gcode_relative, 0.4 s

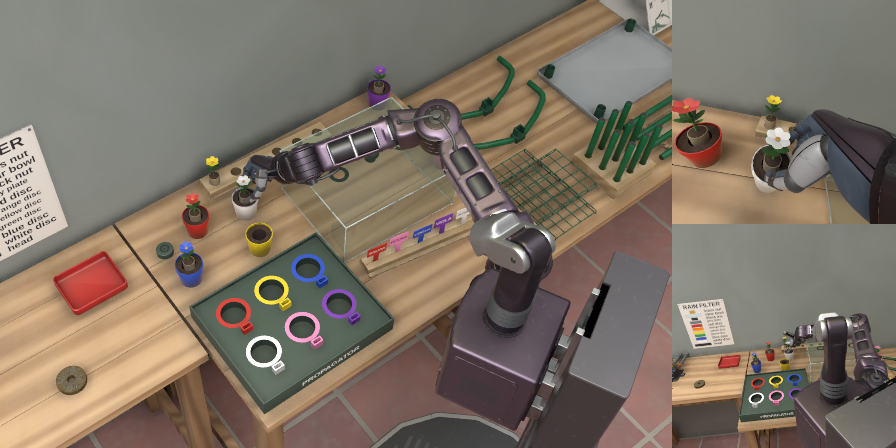R 652 -198 76, 29 37 -88, 76 -65 -2, 20, tips 13 16 104, 13 61 105, 5 36 62, -9 34 55, -18 33 49. Base. Camera -3 774 1511, 25 -55 -80, -89 -46 3

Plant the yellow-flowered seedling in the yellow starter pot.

G91 G1 X9.6 Y-13.1 Z62.0 A0.8 B-0.9 C0.0 S18.2
M100 (thumb) 0.3 -1.5 0.3
M100 (index) 0.1 2.9 1.3
M100 (middle) 0.0 -0.1 0.6
M100 (ring) 0.1 0.2 0.8
M100 (little) -0.3 0.1 1.4
